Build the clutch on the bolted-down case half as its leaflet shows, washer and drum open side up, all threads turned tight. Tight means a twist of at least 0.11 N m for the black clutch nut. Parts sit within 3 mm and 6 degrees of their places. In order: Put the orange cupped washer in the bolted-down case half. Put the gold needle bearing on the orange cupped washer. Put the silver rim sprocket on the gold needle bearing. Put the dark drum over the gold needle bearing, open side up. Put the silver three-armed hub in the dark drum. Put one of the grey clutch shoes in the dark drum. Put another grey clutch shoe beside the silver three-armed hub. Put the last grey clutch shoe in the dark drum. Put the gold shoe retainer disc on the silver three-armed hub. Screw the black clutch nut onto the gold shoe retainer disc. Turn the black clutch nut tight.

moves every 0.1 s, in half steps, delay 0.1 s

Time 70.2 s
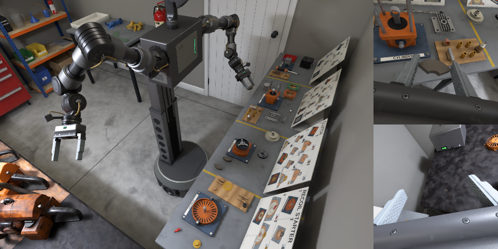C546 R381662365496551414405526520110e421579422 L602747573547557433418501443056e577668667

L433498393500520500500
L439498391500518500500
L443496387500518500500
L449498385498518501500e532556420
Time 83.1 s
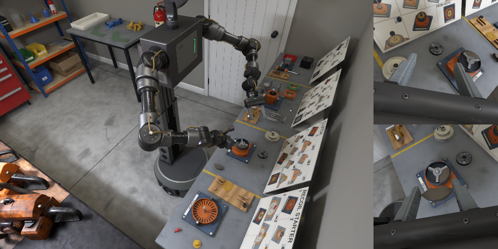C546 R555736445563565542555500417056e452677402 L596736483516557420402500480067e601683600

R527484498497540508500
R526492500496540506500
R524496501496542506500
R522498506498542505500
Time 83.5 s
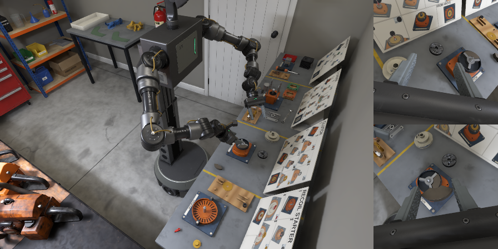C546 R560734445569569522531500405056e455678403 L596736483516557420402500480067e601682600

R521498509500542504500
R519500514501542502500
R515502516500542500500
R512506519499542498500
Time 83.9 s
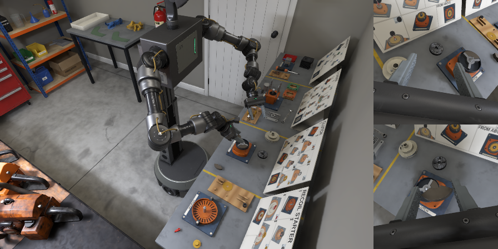C546 R564734447571570500499501400056e463683406 L596736483516557420402500480067e601682600

R512508523498540496500
R509516527498540494500
R508522529497542493500e541548542
R506530532497542493500e542540539
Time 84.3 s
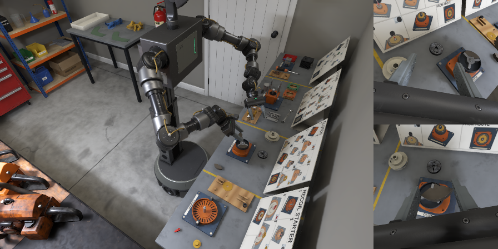C546 R565737452571568482475500403056e470691413 L596736483516557420402500480067e601683600

R504536537496540491500
R500542537496538491500
R498542527494536491500
R500544517496526495500
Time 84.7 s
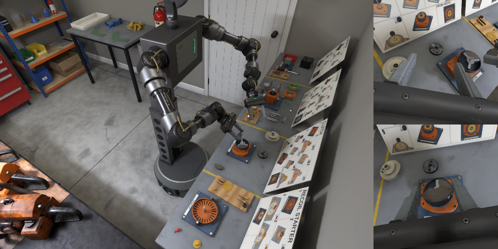C546 R566745459567562460449500414056e487687418 L596736483516557420402500480067e601682600

R497548510
R494544502500504500500
R496534500
R498520501
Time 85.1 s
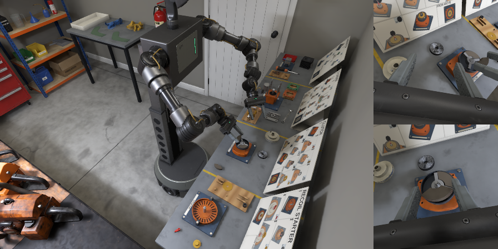C546 R566753459566562457446500416056e495686421 L596736483516557420402500480067e601682600

hold
hold
hold
hold
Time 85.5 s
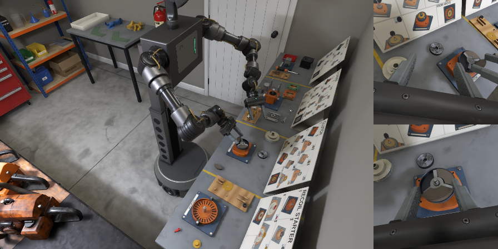C546 R566754460566562458446500416056e495686422 L596736483516557420402500480067e601682600

R499502498
R499504498
R502506499
R504506498
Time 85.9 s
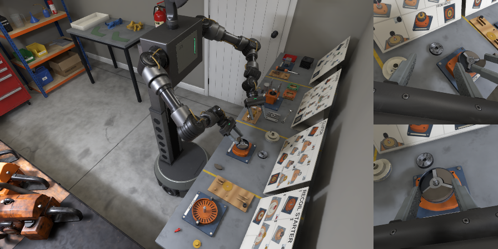C546 R566755459566562458446500416056e496686422 L596736483516557420402500480067e601682600

R504508498
R504510498
R502510499
R500508500
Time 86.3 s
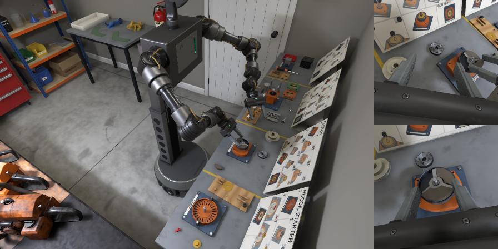C546 R567756459566562458446500416056e496686423 L596736483516557420402500480067e601682600

hold
hold
hold
R500504500
R500508500500500500511
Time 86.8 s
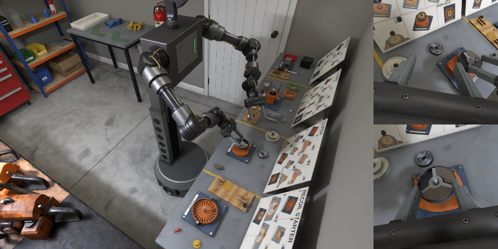C546 R567757459566562458446500416056e497686423 L596736483516557420402500480067e601682600

hold
hold
hold
hold
hold
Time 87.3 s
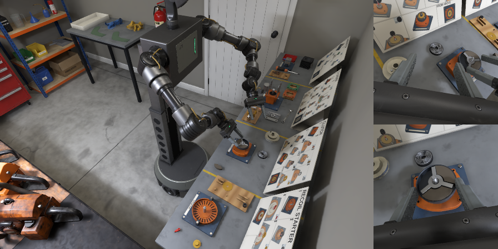C546 R567758459566562458446500416067e497686423 L596736483516557420402500480067e601682600

R499484498
R494470496500502500471
R469470476503504501500
R440484453504506505500
R416496432506510509500
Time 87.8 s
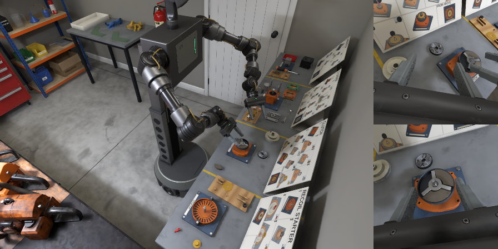C546 R563754456565563457445500417057e491685418 L596736483516557420402500480067e601682600

R407504425506510510500
R402510423508510510500
R406508422508510510500
R407508425508510510500
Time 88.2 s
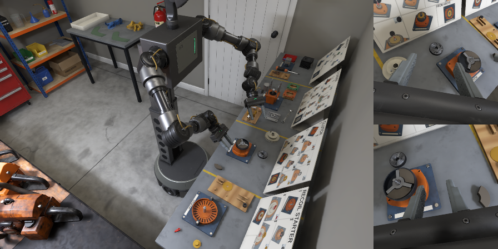C546 R543754440557570456439501421038e471682408 L596736483516557420402500480067e601682600

R411514430506510509500e395482469
R431532446505508507500e447478481
R455552464e491486493
R482554482501502502500e518498501
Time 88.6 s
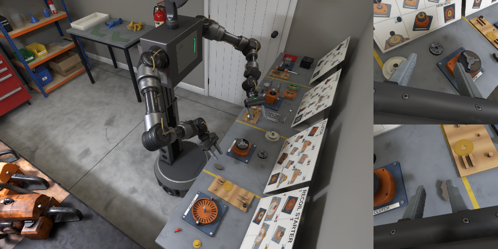C546 R530759430551574456435501424038e458678403 L595736483516557420402500480067e601682600

R493546494e520510507
R501524502e513510506
R499510503e505504502
Re503500501
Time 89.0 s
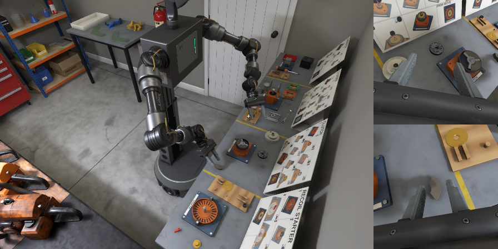C546 R528766428551574456434500425038e461680404 L596736483516557420402500480067e601683600

hold
hold
R511510495500502500500
R520524492
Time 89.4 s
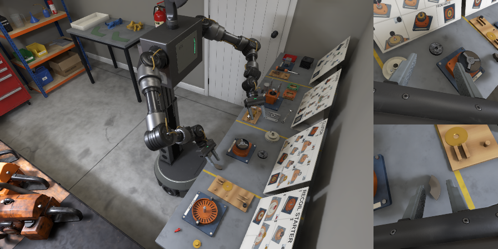C546 R529767428551574456434500425038e461680405 L596736483516557420402500480067e601682600

R520536492
R515542494501500502500
R507536497
R502524499
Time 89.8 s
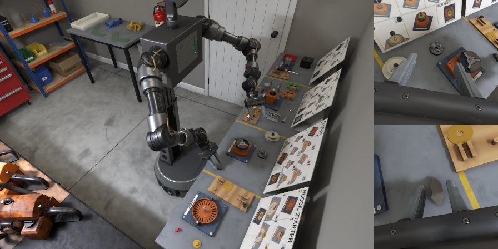C546 R532773426550574456434500425038e463685407 L596736483516557420402500480067e601682600

R500510500
hold
hold
R500500500500502500463
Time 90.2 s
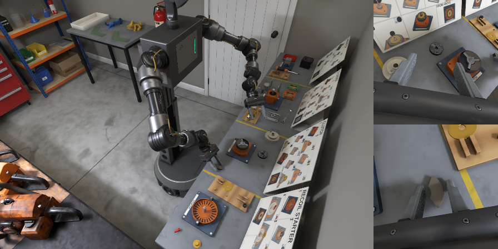C546 R532776426550575456434500425038e463685408 L596736483516557420402500480067e601682600

R500500500
R500500500500500500500
hold
hold
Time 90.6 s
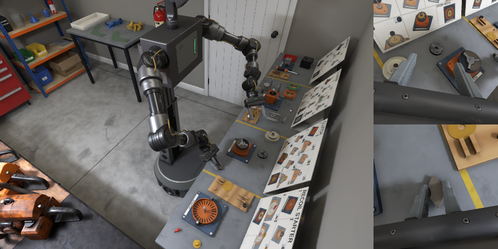C546 R532776426550575456433500425023e463685408 L596736483516557420402500480067e601682600

hold
R500484500
R500464500
R504438500500492500500
R511420500500482500500
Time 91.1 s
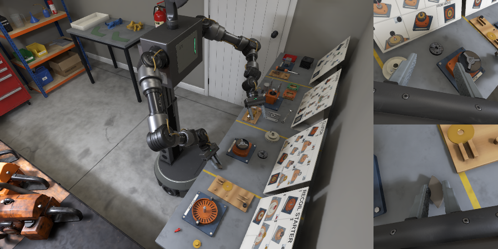C546 R532770426550575456435500424023e461682406 L596736483516557420402500480067e601682600

R517416500500470500500
R522422500500462500500e473434470
R523440499500460500500e477440475
R523456497502460499500e477450481
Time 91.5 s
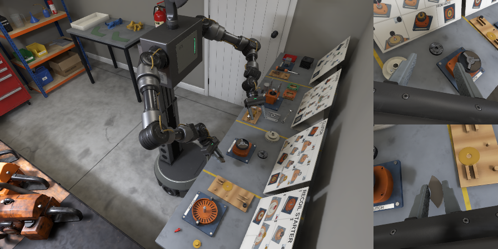C546 R536755426559575469453500412023e456671400 L596736483516557420402500480067e601682600

R523470499502458499500e480460487
R522480500500458500500
R521486498500458500500
R521492498500460500500
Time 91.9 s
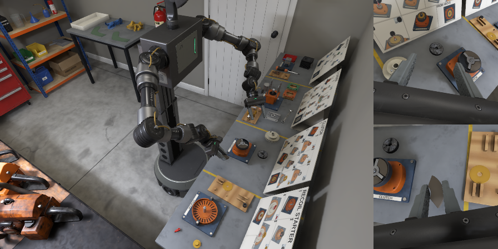C546 R541750426565575487480500402023e452664398 L596736483516557420402500480067e601682600

R521494498500460500500
R520500501500458500500
R520502501500458500500
R520506501500458500500
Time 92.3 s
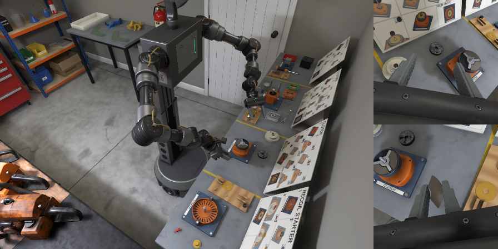C546 R545750426566575508511500401023e453661397 L596736483516557420402500480067e601682600

R519510499500460500500
R519516499500460500500
R519526499500458500500e541502505
R517536500500458500500e549508508
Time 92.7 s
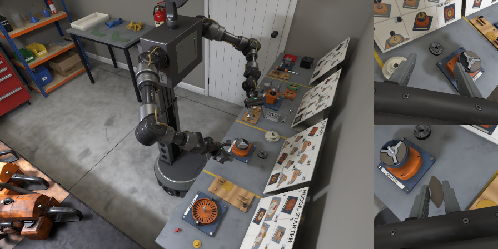C546 R549754426561575526539500408023e458661398 L596736483517557420402500480067e601682600

R517550500500460500500e553520513
R514560498500464500500e557530518
R511564500500472500500
R508556499500482500500
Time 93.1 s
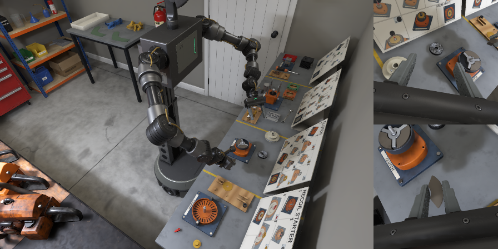C546 R551764425555574538557500418023e469666401 L596736483516557420402500480067e601682600

R503546501500490500500
R500534500
R498520501
hold
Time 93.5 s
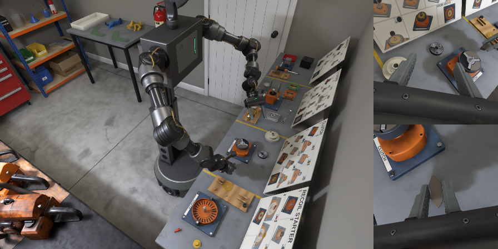C546 R552771425553574541561500420023e472671403 L596736483516557420402500480067e601682600

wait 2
R500504500
R500508500
R498514501
R499514498
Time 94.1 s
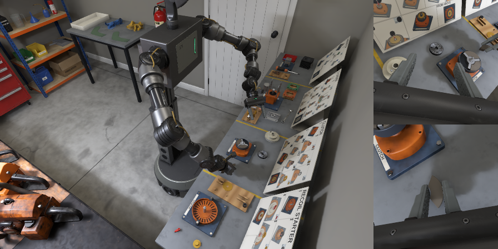C546 R552773425553574541560500420023e473672404 L596736483516557420402500480067e601682600

R500514500
R500510500500500500510
hold
R500502500
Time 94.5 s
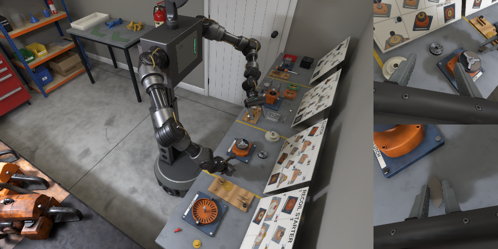C546 R552775425553575541560500420030e473674405 L596736483516557420402500480067e601682600

hold
hold
hold
R498482501
R498462501500502500538
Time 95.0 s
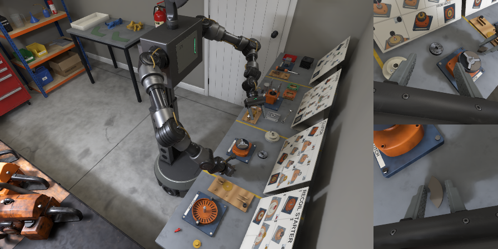C546 R552775425553575541560501420033e473674405 L596736483516557420402500480067e601682600

R500438500500514500500
R503422501500526500500
R503420501500536500500
R501428502500540500500
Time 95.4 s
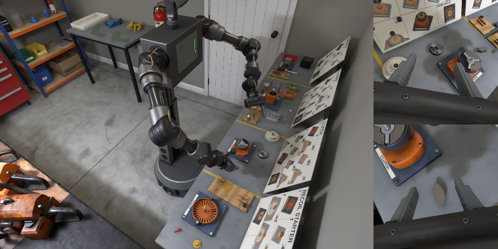C546 R552759425559575530545500411071e466665400 L596736483516557420402500480067e601682600

R501446502500542500500
R502460499500542500500
R502474499500542500500e488492496
R500482500500542500500
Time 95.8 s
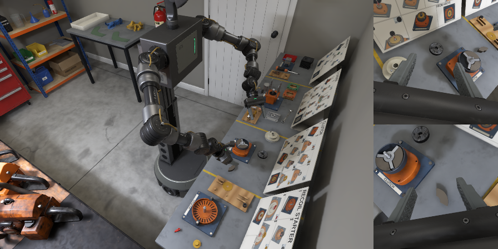C546 R552752425565575512518500402071e460662398 L596736483516557420402500480067e601682600

R498486501500542500500
R498490501500542500500
R498496501500542500500
R498498501500542500500
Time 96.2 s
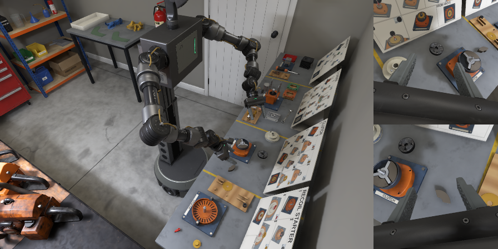C546 R552750425566575493489500401071e460663399 L596736483516557420402500480067e601682600

R498502501500542500500
R498502501500544500500
R496506502500544500500
R496506502500542500500
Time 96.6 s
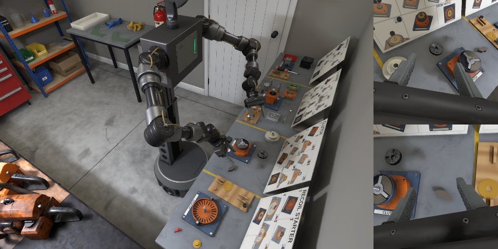C546 R551751426562575477464501407071e465667400 L596736483516557420402500480067e601682600

R496510500498542501500
R494516500498542501500
R494522502498544501500
R494530502500542500500
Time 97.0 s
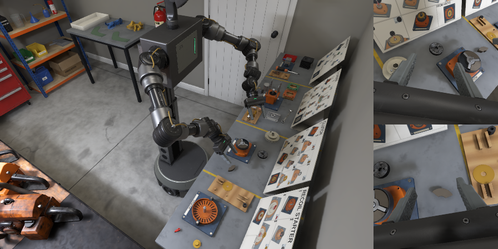C546 R550754426553575460439500421071e473674405 L596736483516557420402500480067e601682600

R494536502500542500500
R494540500500538500500e532574552
R494542502500528500500e527554539
R496540502500516500500
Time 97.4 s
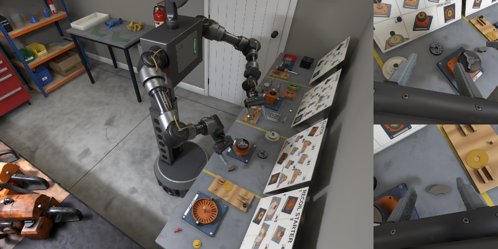C546 R549761426542575448422501438071e479687413 L596736483516557420402500480067e601682600

R497526499
hold
hold
hold
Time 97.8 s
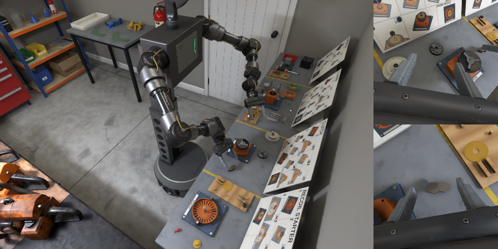C546 R549764426540575447420500440071e480688414 L596736483516557420402500480067e601683600

hold
R505512496
R509526490
R509540485498500501500
R509542485
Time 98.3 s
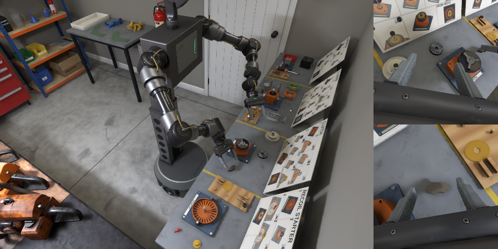C546 R550768425540574447420500440071e482686414 L596736483516557420402500480067e601683600

R505534491
R503520497
R500510500
hold
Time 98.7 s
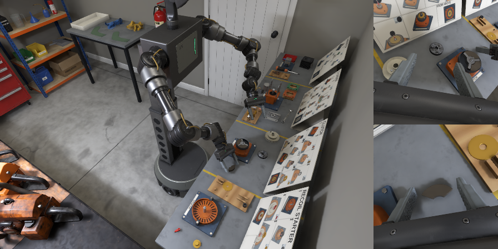C546 R551774423540574446420500440071e485686415 L596736483516557420402500480067e601683600

hold
R498500501500500500460
R498500501500500500460
R498500501500500500460
R500500500500500500460
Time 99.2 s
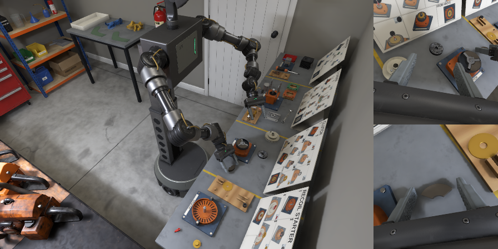C546 R551774423540574446420500440062e485686415 L596736483516557420402500480067e601683600

R500500500500500500460
R500500500500500500490
R500500500500500500490
R500500500500500500490
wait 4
R500482500
R501462502
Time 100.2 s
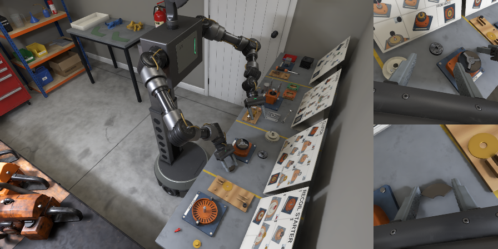C546 R551773423540574446420500440056e484686415 L596736483516557420402500480067e601683600

R508434510500492500500
R516418519500480500500
R524412527500468500500
R530422536500460500500
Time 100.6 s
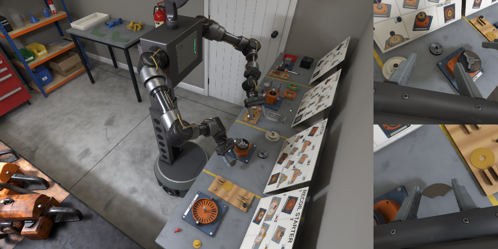C546 R554759426546574452428500431056e482681411 L596736483516557420402500480067e601683600

R530440537500458500500
R532454541500456500500
R529470540500458500500
R529476540500456500500e498460486
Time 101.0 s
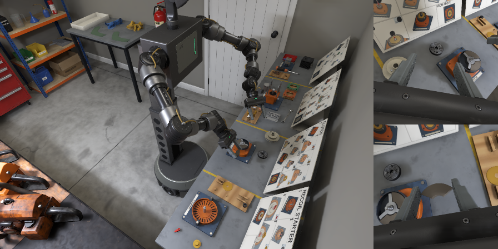C546 R559749434558574466450499413056e482671407 L596736483516557420402500480067e601683600

R529482540502456499500e497466488
R529486540502456499500
R529490540502458499500
R527492541500458500500
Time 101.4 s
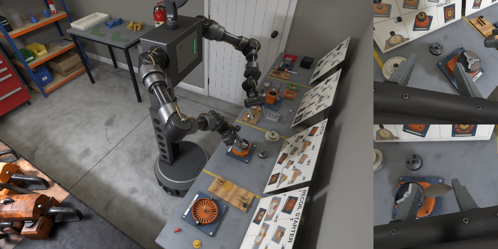C546 R566746443565575487481500402056e482666405 L596736483516557420402500480067e601682600

R527494539500458500500
R527496541500456500500
R525496541502456499500
R525496541502456499500
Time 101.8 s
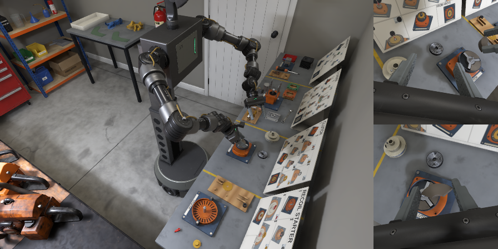C546 R570746450566575504506500400056e483665405 L596736483516557420402500480067e601682600

R525498540500458500500
R525500540500458500500
R523502540500458500500e531492513
R519508537500462500500e531490513
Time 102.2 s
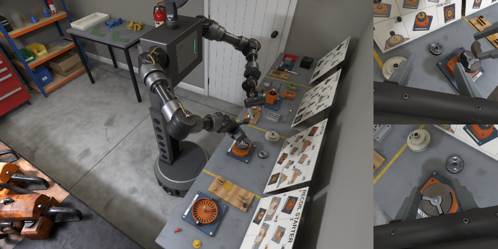C546 R575746457562575523535500406056e488663407 L596736483516557420402500480067e601682600

R514522524500472500500
R508534514500484500500
R502540504
R499534503
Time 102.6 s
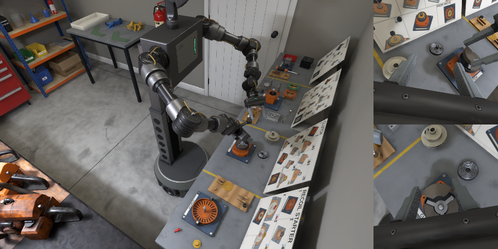C546 R577752461559575531547500412056e492665410 L596736483516557420402500480067e601682600

R498522501
hold
hold
hold
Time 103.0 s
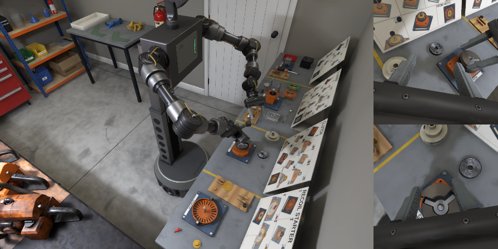C546 R577754461559575531547500412056e492667411 L596736483516557420402500480067e601682600

R498500496501502497500
R498502494501504497500
R496504495
R497506497
R495508498
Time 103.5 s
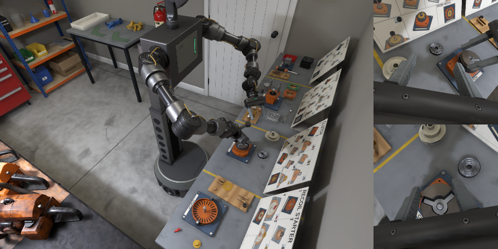C546 R577755460560574531545500411056e491669410 L596736483516557420402500480067e601682600

R496508500
R497508499
R500508500
R500506500
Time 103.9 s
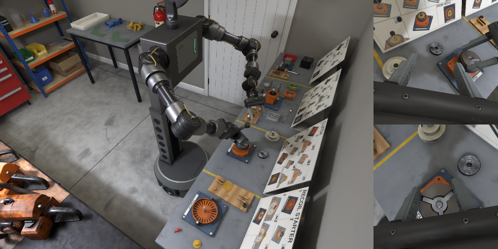C546 R576757460560574530545500411056e491670411 L596736483516557420402500480067e601682600

hold
hold
hold
R500502500
R500506500500500500511
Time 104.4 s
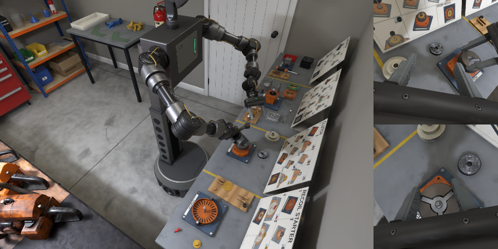C546 R576757460560574530545500411056e491670411 L596736483516557420402500480067e601682600

hold
R500504500
R500500500
hold
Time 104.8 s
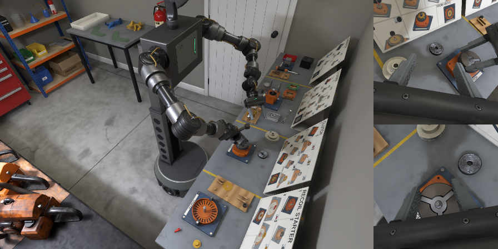C546 R576758460560574531545500411056e491671411 L596736483516557420402500480067e601682600

hold
hold
hold
hold
